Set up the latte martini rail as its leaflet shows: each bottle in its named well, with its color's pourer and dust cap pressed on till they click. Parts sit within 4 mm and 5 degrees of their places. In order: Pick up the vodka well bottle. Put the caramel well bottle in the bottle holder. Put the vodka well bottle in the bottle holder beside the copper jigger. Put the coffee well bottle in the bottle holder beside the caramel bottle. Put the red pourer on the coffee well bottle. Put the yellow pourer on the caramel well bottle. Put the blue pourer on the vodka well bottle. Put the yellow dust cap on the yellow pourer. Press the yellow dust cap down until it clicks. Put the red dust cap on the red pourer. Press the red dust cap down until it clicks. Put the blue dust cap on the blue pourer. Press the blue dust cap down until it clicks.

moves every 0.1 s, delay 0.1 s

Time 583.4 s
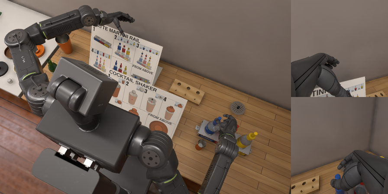C565 R585751343471568568591497542016t513519605i513560605m506536562r492533555l482533550e538731240 L479719446569565468458500409081t513510603i518411604m503410605r489410602l477412586e373694402

Rt500505500i500494500
Rt500504500i500494500
Rt500504500i501494500
Rt500504500i501494500
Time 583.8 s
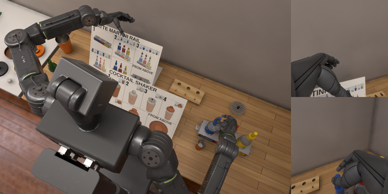C565 R585751343471568568591497542007t513525605i513553606m506536562r492533555l482533550e538731240 L479719446569565468458500409081t513510603i518411604m503410605r489410602l477412586e373694402

Rt500505500i501494500
Rt500505500i501494500
Rt500505500i501494499
Rt499505500i500496499
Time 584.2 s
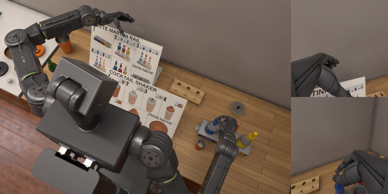C565 R585751343471568568591497542000t513530605i514546606m506537562r492533555l482533550e538731240 L479719446569565468458500409081t513510603i518411604m503410605r489410602l477412586e373694402

R499503499t500505500
R499507499t500503499i500497499
R499510499t501509496i502490496m500500499r500501499l501500499
R500511499t500505498i501493498m500500497r500500497l501500498e501499500
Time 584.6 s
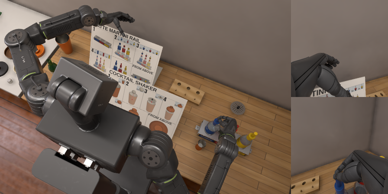C565 R585752343471568568591497542000t513534605i514544606m506537562r492533555l482533550e537731240 L479719446569565468458500409081t513510603i518411604m503410605r489410602l477412586e373694402

R500508499
Rt501511496i502489496m500500497r500500498l500500498
Rt502518493i503483492m500500497r500500498l500500498
R500506500t501519492i502482491r500500498
